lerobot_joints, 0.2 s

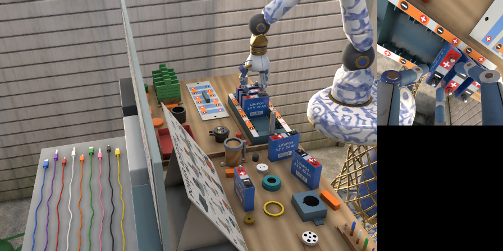R joints 12 10 3 121 0 49 77, 417 -56 128, 0 1 -100, 6 -100 -1, 53, tips 0 -31 147, 32 19 147, -30 18 147. Torso joints 532. Base. Camera 873 1210 838, -12 -83 -54, -98 18 -5
{"j1.pos": 12.4, "j2.pos": 10.3, "j3.pos": 3.3, "j4.pos": 121.2, "j5.pos": 0.0, "j6.pos": 48.9, "j7.pos": 77.3, "grip.pos": 37, "thumb_x.pos": 0.0, "thumb_y.pos": -31.1, "thumb_z.pos": 146.6, "index_x.pos": 31.7, "index_y.pos": 18.7, "index_z.pos": 146.7, "middle_x.pos": -30.1, "middle_y.pos": 17.9, "middle_z.pos": 146.8, "t1.pos": 532.1, "forward.pos": 0.0, "left.pos": 0.0, "turn_left.pos": 0.0}

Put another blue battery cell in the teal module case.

{"j1.pos": 10.5, "j2.pos": 4.4, "j3.pos": 6.0, "j4.pos": 121.4, "j5.pos": 0.1, "j6.pos": 54.7, "j7.pos": 69.8, "grip.pos": 41, "thumb_x.pos": 0.0, "thumb_y.pos": -35.4, "thumb_z.pos": 146.6, "index_x.pos": 32.7, "index_y.pos": 17.7, "index_z.pos": 146.7, "middle_x.pos": -30.9, "middle_y.pos": 18.0, "middle_z.pos": 146.9, "t1.pos": 532.1, "forward.pos": 0.0, "left.pos": 0.0, "turn_left.pos": 0.0}
